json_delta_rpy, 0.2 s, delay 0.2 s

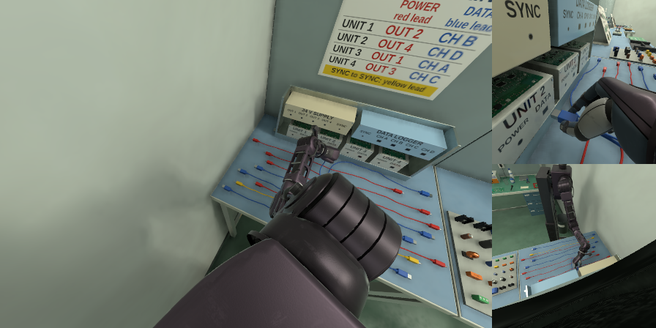R 177 -658 922, 16 -59 -79, -93 -35 7, 5, tips 15 27 104, 13 51 106, 6 38 54, -9 36 48, -19 35 44. Base. Head -45 55. Camera 101 -54 1525, 41 -40 -82, -71 -71 0

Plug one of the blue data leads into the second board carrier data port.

{"arm": {"position": {"x": 0.8, "y": -0.8, "z": 0.3}, "grip": 0.00, "thumb": {"thumb_x": -1.1, "thumb_y": 0.5, "thumb_z": -0.8}, "middle": {"middle_x": 0.0, "middle_y": -1.1, "middle_z": 0.8}}}
